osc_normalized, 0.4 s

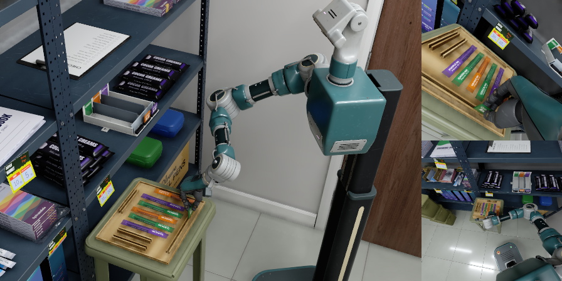R 492 22 268, 0 0 -100, 85 -52 0, 1, tips 15 36 125, 24 52 126, 6 53 126, -10 40 66, -22 39 59. Base. Camera 695 1293 1536, -16 -78 -61, -99 16 5

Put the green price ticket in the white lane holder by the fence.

[0.020, -0.105, 0.348, 0.016, -0.014, 0.000, 1.00, 0.000, 0.012, -0.005, -0.002, -0.001, 0.002, 0.000, -0.009, -0.004, 0.001, 0.000, -0.028, 0.001, 0.002, -0.025, 0.000, 0.000, 0.000]
